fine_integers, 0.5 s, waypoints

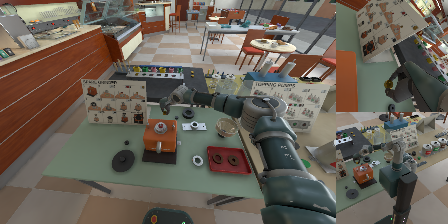R 643 76 102, 0 0 -100, 67 74 0, 9, tips 15 29 124, 16 63 125, 7 44 66, -10 40 58, -21 40 53. Base. Head 6 46. Camera 135 6 637, 69 7 -72, 10 -99 0
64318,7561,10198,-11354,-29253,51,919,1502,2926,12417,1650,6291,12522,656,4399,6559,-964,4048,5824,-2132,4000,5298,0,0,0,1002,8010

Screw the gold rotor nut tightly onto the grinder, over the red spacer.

59990,7736,14789,2031,-31255,2,0,1801,4825,11817,1868,4613,11928,657,4447,6285,-969,4149,5677,-2111,4055,5194,1,2,1,1002,8005
